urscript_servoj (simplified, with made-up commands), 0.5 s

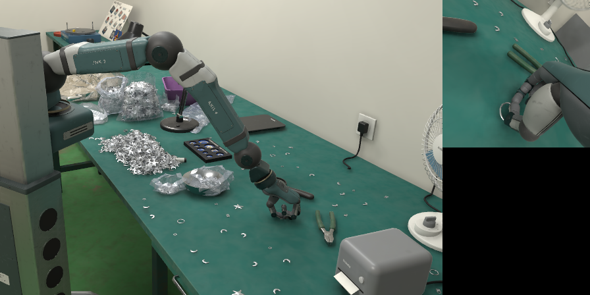R joints 70 70 75 -3 5, 306 -639 -4, 6 -1 -100, 26 -96 2, 0, tips 18 37 106, 19 50 107, 6 44 67. Torso joints 654. Base. Camera -850 -986 715, 83 40 -39, 45 -89 5
servoj([1.2297, 1.2192, 1.3123, -0.0593, 0.0946])
rq_move(255)
set_thumb([0.018, 0.037, 0.106])
set_index([0.019, 0.050, 0.107])
set_middle([0.006, 0.044, 0.067])
set_torso([0.654])
set_base([0.000, 0.000, 0.0000])

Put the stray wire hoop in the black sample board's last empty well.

servoj([1.2082, 1.2181, 1.3077, -0.0627, -0.2129])
set_thumb([0.018, 0.038, 0.105])
set_index([0.020, 0.048, 0.105])
set_base([0.000, 0.000, -0.0004])
